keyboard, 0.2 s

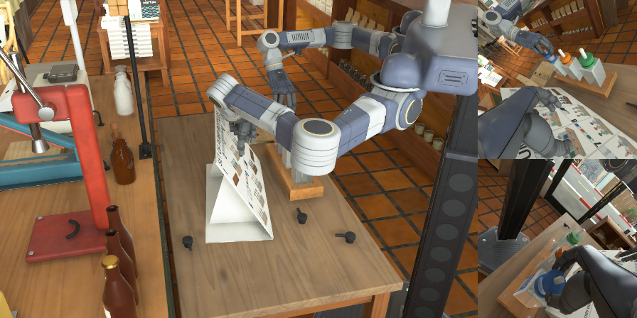R 147 671 1425, 0 100 0, 37 0 -93, 38, tips 15 20 124, 24 73 125, 6 74 125, -10 43 56, -22 41 51. L 8 635 1119, 0 100 0, -32 0 -95, 60, tips 15 -9 125, 24 -84 126, 7 -84 126, -10 -40 66, -21 -39 60. Base. Camera 861, -1 52 85, 100 2 0

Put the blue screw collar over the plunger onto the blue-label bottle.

R> f4 x15
